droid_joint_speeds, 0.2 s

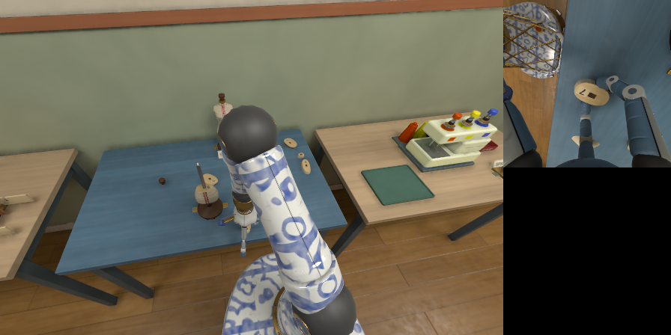R joints -27 40 -10 129 29 13 3, 387 105 17, 1 0 -100, 98 -22 1, 95, tips 0 -111 127, 25 11 148, -25 11 149. Torso joints 541. Base. Camera 17 139 802, 65 -10 -76, -15 -99 0

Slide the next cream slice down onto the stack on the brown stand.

[-0.13, -0.18, -0.13, 0.04, -0.11, 0.15, 0.00, 0.44, 0.000, 0.000, 0.000, 0.000, 0.000, 0.000, 0.000, 0.000, 0.000, 0.000, 0.000, 0.000, 0.00]
